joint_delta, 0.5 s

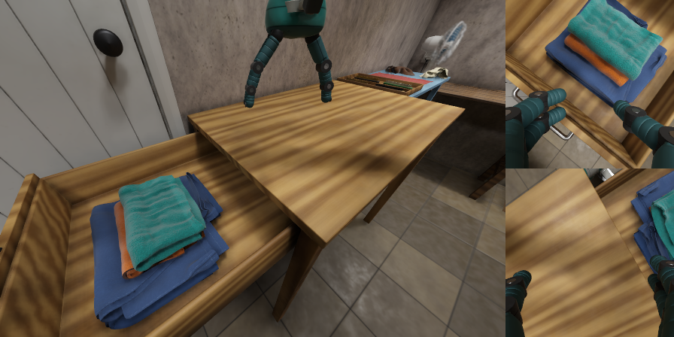R joints 52 82 -41 115 97 -93 -10, 363 -327 952, -11 8 -99, 58 82 0, 126, tips 0 -75 145, 12 74 146, -12 74 146. L joints 92 62 -100 113 81 -40 102, 449 113 878, 20 -35 -91, -87 -49 -1, 53, tips 0 35 145, 12 -34 147, -12 -35 147. Torso joints 485. Base. Head -43 40. Camera 170 -58 1051, 56 -52 -64, -68 -73 0

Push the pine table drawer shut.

R501500500501500499501500t500499500i500500500m500499500 L499552485538473508536501t500500500i500499500 B500500460
